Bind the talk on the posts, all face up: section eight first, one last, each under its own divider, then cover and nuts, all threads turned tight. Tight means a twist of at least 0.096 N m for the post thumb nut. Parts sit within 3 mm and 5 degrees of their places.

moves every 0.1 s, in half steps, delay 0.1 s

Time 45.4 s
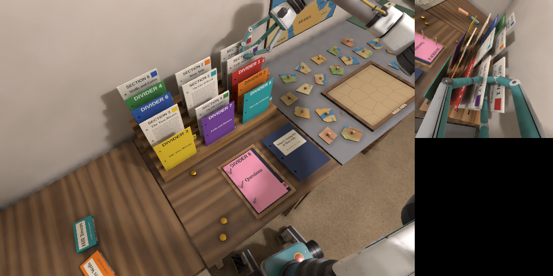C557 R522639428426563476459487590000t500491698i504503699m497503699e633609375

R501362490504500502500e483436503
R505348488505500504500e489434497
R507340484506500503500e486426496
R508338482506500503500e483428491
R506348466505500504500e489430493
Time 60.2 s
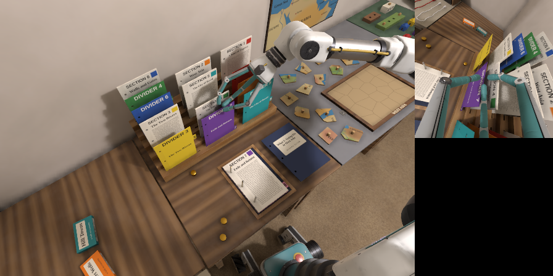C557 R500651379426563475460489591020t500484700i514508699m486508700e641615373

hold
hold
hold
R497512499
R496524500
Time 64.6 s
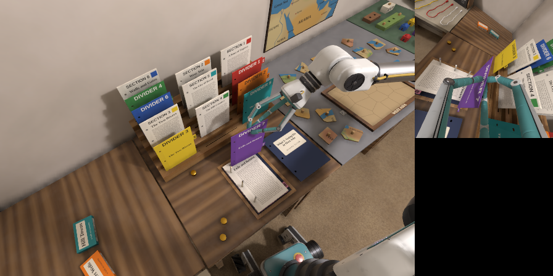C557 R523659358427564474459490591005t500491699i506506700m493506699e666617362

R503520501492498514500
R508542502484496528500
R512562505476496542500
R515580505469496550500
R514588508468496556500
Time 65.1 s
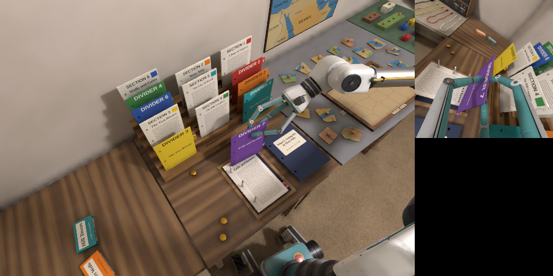C557 R523664358420551468458492590005t500491699i506506700m493506699e670623358

R512588509470494557500i502500500
R508582507472494555500
R506562503476496546500
R505544501482498533500t500502500i498497500m500498501e474596459
R503522498490500519500t500504500i496496500m502497501
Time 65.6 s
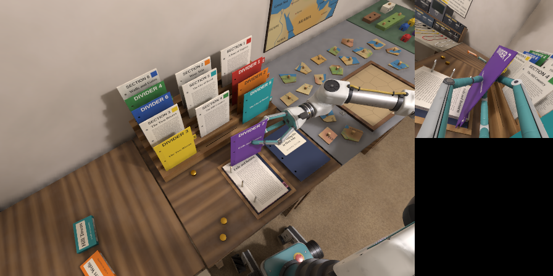C557 R525678359410514458457496590006t500491699i507506700m493506699e669648349

R502510496t500505500m503497500
Rt500501499i499498499m501498499
Rt500508496i489493494m510493495
Rt500516493i480487490m519488491
R499500498t500521491i475485487m524485487
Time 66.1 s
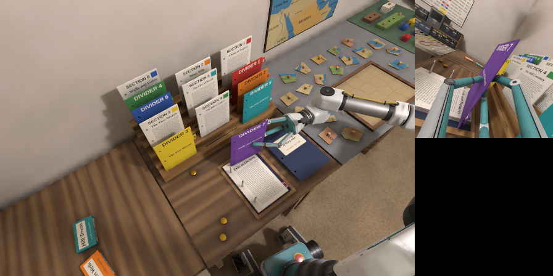C557 R526681359410500457457496590001t500492699i505504699m495504699e667655346

Ri475485487m524485487
R499498498499500498500
R500490496495500496500
R502484492488500491500e511494496
R507484484472502479500e521496488
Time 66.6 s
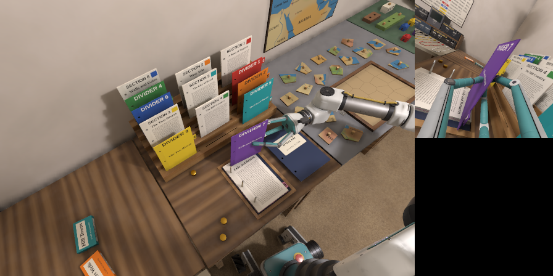C557 R526681359410501457457497590000t500494698i504503699m496503699e667655346

R512492477455504466500e527490487
R515498470443504457500
R517504469438506453500
R517504469434506450500
R517504469434506450500
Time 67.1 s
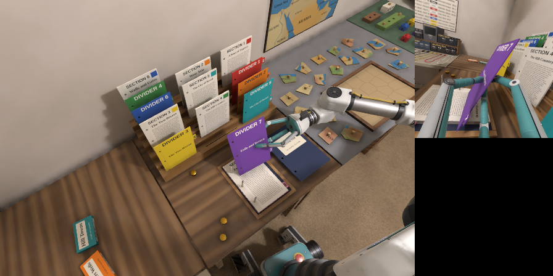C557 R528681355410509458463534586000t500494698i504503699m496503699e672651345

R514502469434506450500
R514500469434506450500
R515498470433506449500e508450518
R515496470433506449500e504454519
R516496472433506449500e501458518
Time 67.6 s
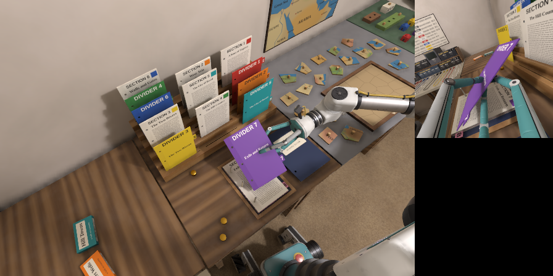C557 R532682349413520455487579560000t500494698i504503699m496503699e676640348

R512498470434506450500e497468515
R498500464443504457500e488480519
R481504460454504464500
R473514465471502478500
R476520475
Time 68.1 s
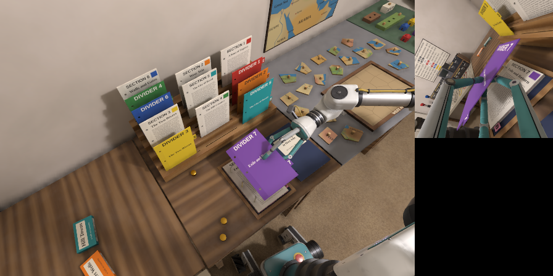C557 R534683342419527448519596520000t500494698i504503699m496503699e674634352

R485518486
hold
hold
hold
hold
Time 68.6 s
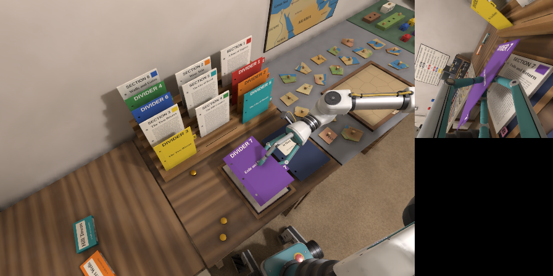C557 R531686339420527446524596514000t500494698i504503699m496503699e671636353

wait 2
R499504498501500502500
R499510498501498506500
R499516498502498508500
R502518499502498508500
R499516498
R498514497
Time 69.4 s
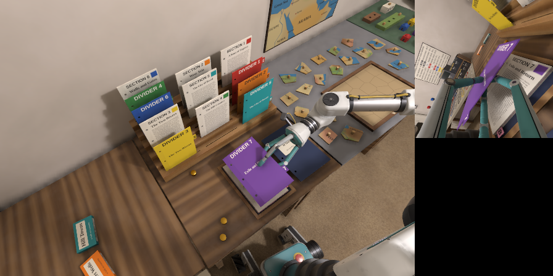C557 R531688339420525446521597515000t500494698i504503699m496503699e671638353

R495514496
R496514498
R498516497
R501516497
R501512497
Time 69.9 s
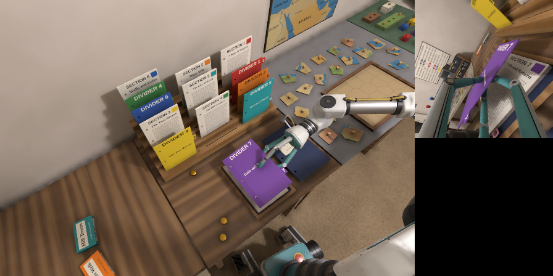C557 R531692339420524446519597515000t500494698i504503699m496503699e670641352

hold
hold
hold
R498504497501500497500
R498512497504500495500
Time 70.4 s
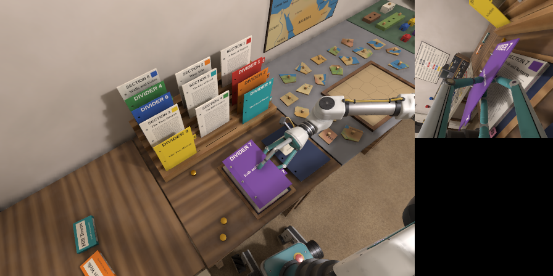C557 R531694339420524446519597515000t500494698i504503699m496503699e670641352

R495522496506500490500
R495530496509500488500
R497530495509500488500
R497524495507500489500t500515494i482488491m518489491
R498514497t500505498i494496497m506496497
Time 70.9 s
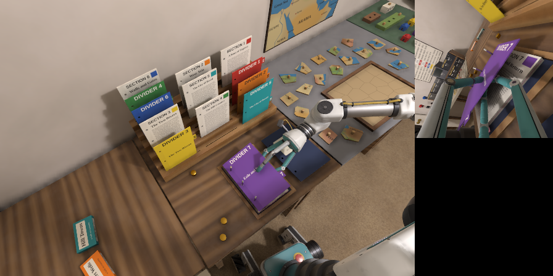C557 R530699339421531447525595519000t500494698i504503699m496503699e668641353

Rt500499500i501500500m499500500
Rt500499500i501501500m499500500
Rt500499500i501501500m499500500
Rt500498500i502501500m498501500
Rt500495500i505502500m494503500
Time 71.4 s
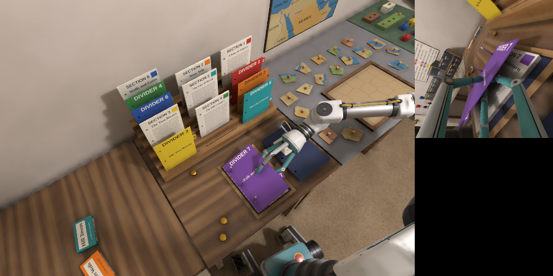C557 R530701339422535447528594521004t500491699i506505699m494505699e668640354

Rt500495500i505502500m493503500
Ri504501500m496501500
hold
hold
Ri501500500
hold
Rt500500501
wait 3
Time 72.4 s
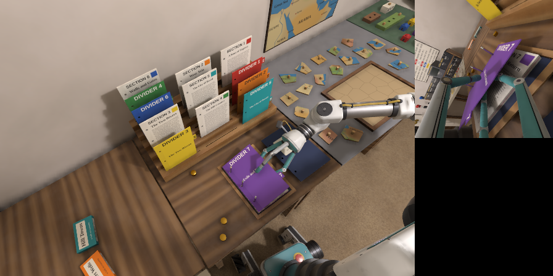C557 R530701339422535447528594521016t500486700i512508699m488507699e668640354

R509498504503502494500t500498500i502500500m498501500
R523500512507502489500
R537502520512502481500
R545504525515502478500e524450502
R548504527515502475500
R551502528514502473500
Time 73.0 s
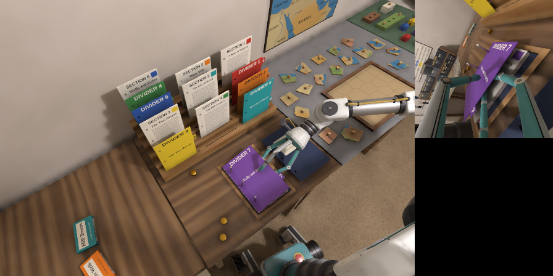C557 R536703342425544450536590525020t500484700i514508700m486508699e671635354

R552490530511502480500
R552472530508502486500
R534438527506500494500
R509406520506496499500
R468382512520486507500
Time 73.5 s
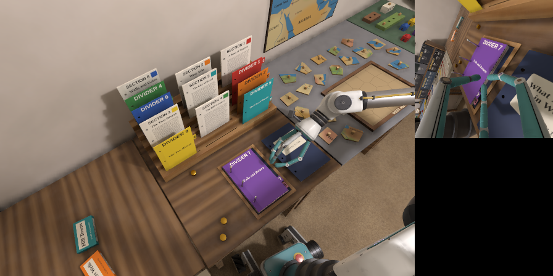C557 R546700349431557455548582531020t500484700i514508699m486508699e677626352

R431374508536476514500e468468532
R398372504550466522500
R382374504558462524500
R375374503562460527500
R375372503563458528500
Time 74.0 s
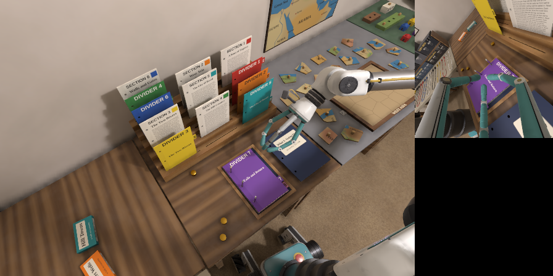C557 R533676352432561458532575558020t500484700i514508699m486508699e670620359

R376372502563458528500e398464555
R376374505563458528500e393458551
R373380511560462528500e392456544
R370388520556464525500
R367406538547470521500
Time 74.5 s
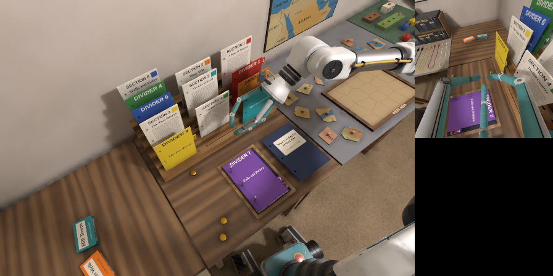C557 R507650354432565466497544590020t500484700i514508699m486508699e647612371

R366422552538476517500
R365438567531482514500
R367446573528484512500
R368450575525486511500e364478500
R366452576525486511500e359474492
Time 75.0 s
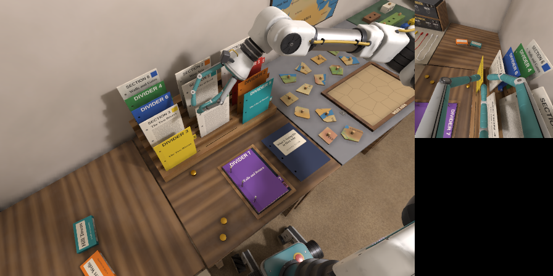C557 R479634366429565471476516596020t500484700i514508699m486508699e619606376

R366452576525486511500e357472481
R367452573523486512500e350474469
R371452573523488512500e346468458
R380456567522488510500
R399464556519490510500
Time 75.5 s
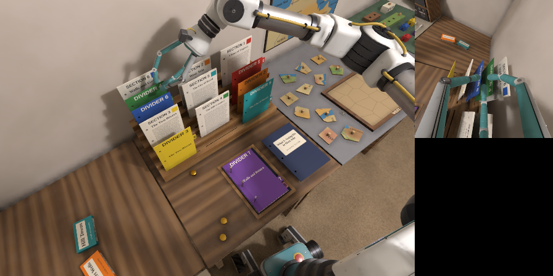C557 R451624382428564474464498593020t500484700i514508699m486508699e588600372

R421472543516494507500
R452482528
R476490514505500501500
R493496504503500501500
hold
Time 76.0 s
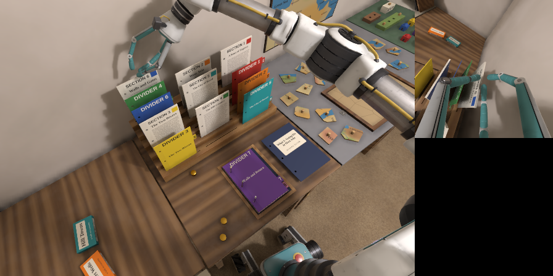C557 R436619391426563475459488591020t500484700i514508699m486508699e565593360

hold
hold
hold
hold
hold
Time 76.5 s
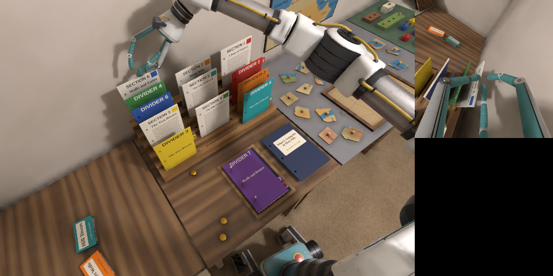C557 R435619392426563476459487590020t500484700i514508699m486508699e565593360

hold
R501498495
hold
hold
hold
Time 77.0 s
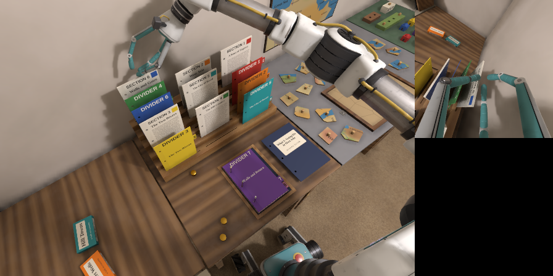C557 R435619392426563476459487590020t500484700i514508699m486508699e565593360

R499512494
R499524494
R500538493
R500544493
R500540493
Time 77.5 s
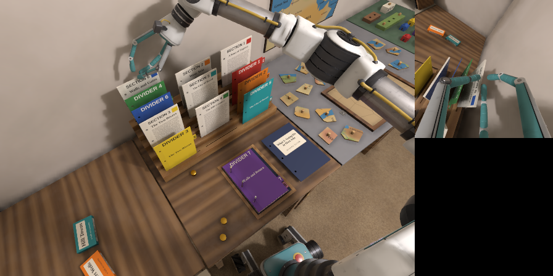C557 R435622392426563476459487590020t500484700i514508699m486508699e566596361

R499530494
R500518496
hold
hold
Rt500504500i498499500m502499500
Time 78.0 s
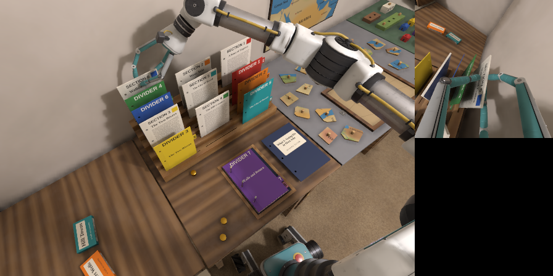C557 R435628391426563476459487590020t500484700i514508699m486508699e567600362

Rt500506500i496498500m504498500
Rt500506500i496498500m504498500
Rt500506500i496498500m504498500
Rt500501500i496497500m504497500
Ri495497500m504497500
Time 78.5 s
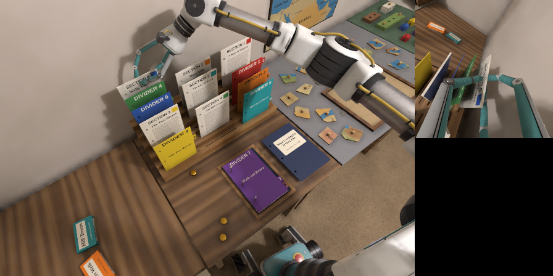C557 R435629391426563476459487590011t500490700i511506700m490507699e567600362

Rt500500499i495496500m504496500
Ri495496499m505496499
Ri495496499m505496499
Rt500512496i488492494m511493495
R500498496t500522491i476486487m522486488
Rt500530487i467480480m532481481
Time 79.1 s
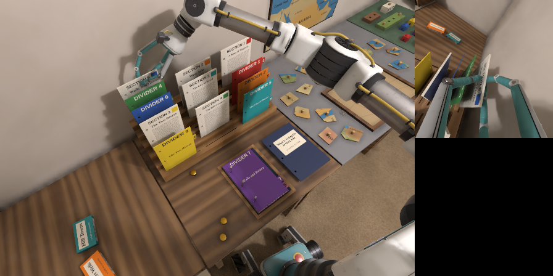C557 R435629391426563476459487590003t500489700i505503700m495504700e567600362

Rt500528487m532481480
Rt500527488i468480480
Rm531480481
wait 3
R500476496
R500450496
R501416495503500501500e484446484
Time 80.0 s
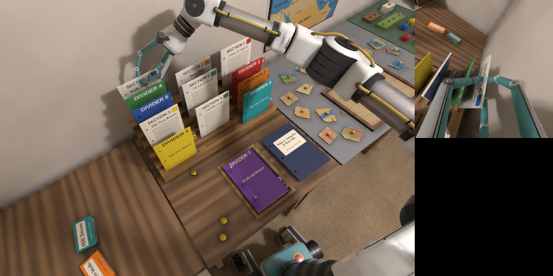C557 R435628391426563476459487590000t500492698i503504699m496504699e567600362

R504390491e485432479
R511372480510500506500e512436497
R519360466515500510500e539442512
R528354456521500513500e559448521
R532352451522500515500e559446519
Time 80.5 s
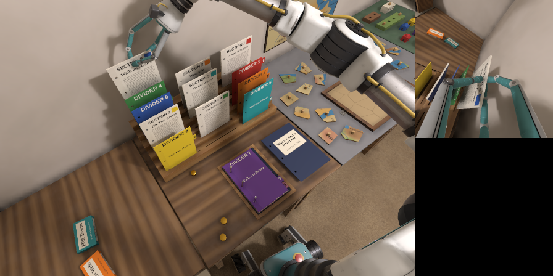C557 R436607389425562478460482590000t500492698i503504699m496504699e569588361

R529352451523500516500e553442511
R534362450522500515500
R561404450516500512500
R593458449506500506500
R620514456497500499500
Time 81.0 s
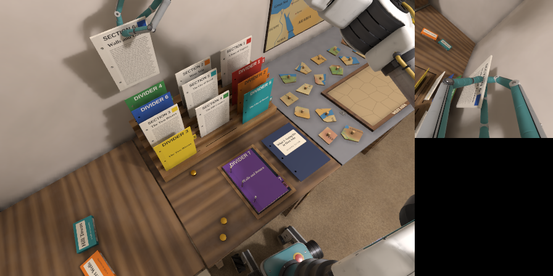C557 R442580382419557488462465586000t500492698i503504699m496504699e582577365

R634550459493498495500
R635570461489498493500e638548535
R634576459489498493500
R634578459488498491500
R633578458488498491500
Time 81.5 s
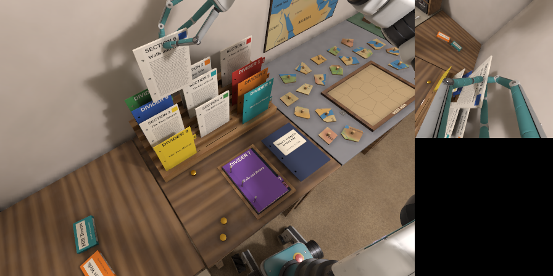C557 R470586373419558487463468587000t500492698i503504699m496504699e611584373

R632576460488498491500
R632578460488498491500e632548488
R634576459488498491500
R632576460488498491500
R629582462488498491500
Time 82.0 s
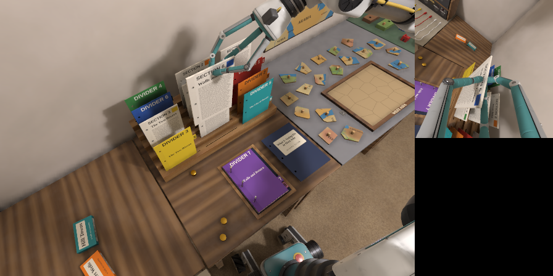C557 R499603365423560481461478589000t500492698i503504699m496504699e639594373

R619590466488498491500
R590606471491500492500
R558622480492500493500e572548465
R527634487e548550475
R508640493495498496500e529552483
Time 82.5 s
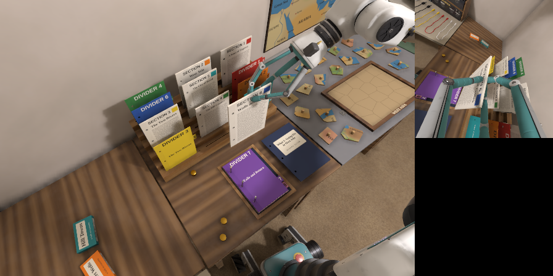C557 R521623358426563476460486591000t500492698i503504699m496504699e662605365

R501634495e520552486
R500624496498500497500
R500598496
R500570496
R500548496
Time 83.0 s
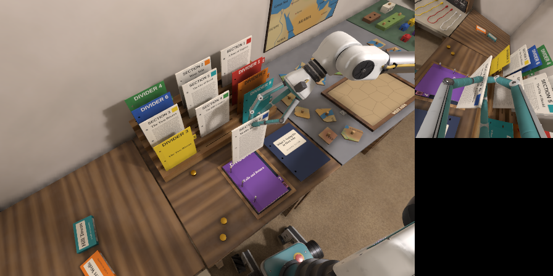C557 R523651358427563474459490591000t500492698i503504699m496504699e665615363

R500534496t500520492i476484487m524485487
R498522497t500507497i491495496m508495496
Rt500499500i501500500m499500500
R499502498t500499500i501500500m499500500
Rt500499500i501500500m499500500
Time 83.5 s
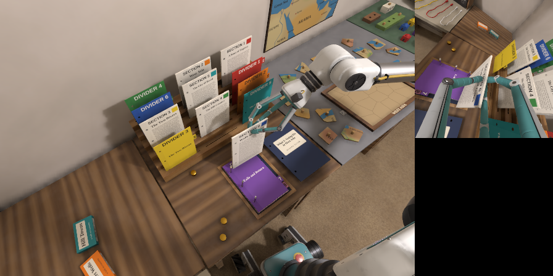C557 R523658357427564474459490591003t500490699i504505700m495505699e666618362

Rt500499500i501501500m499501500
hold
Ri501500499
R498500497498500501500
R501508497497500506500
R503520498492500514500
R507542500485500530500
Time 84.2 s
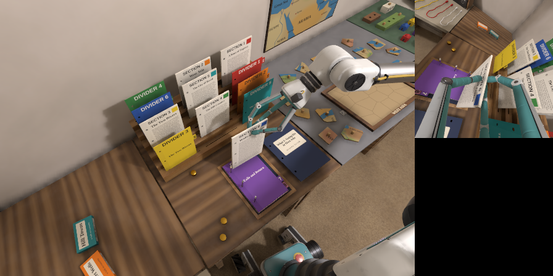C557 R523659357427563474459490591007t500488699i506506699m493506699e666619362

R511562503478500543500
R515580505475502552500
R516588507473502557500
R515588505473502557500
R512582505474502554500
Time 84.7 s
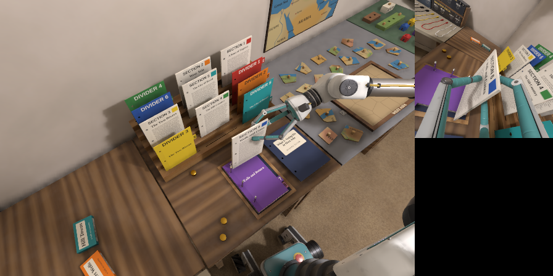C557 R524670358413535466462493592007t500488699i506506699m493506699e674631353

R508564502478502545500
R507546500485502534500t500501501i500498501m502497500
R503524498491502521500t500503501i498497501m503496500
Rt500504500i497496500m504496500
Rt500502499i499498499m500499499
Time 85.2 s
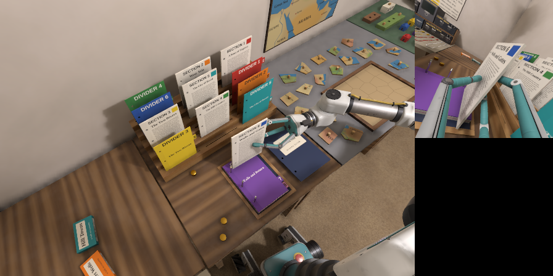C557 R526681359406502465465495594005t500488700i507505700m495504700e672653343

Rt500511496i487491494m512492494
Rt500521491i475485486m524485487
Rt500528487i467480480m532480481
hold
R499498498
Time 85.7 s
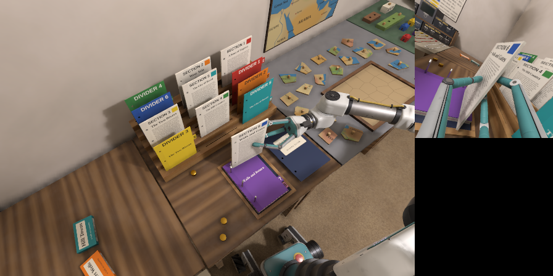C557 R526681359406501465465495594000t500491698i504504699m497503699e671654343

R501490497495500496500t500525489
R503484494488500491500e511492496
R507484484472500479500e517492490
R510492478455500471500e523486491
R513502471443502461500e522470501
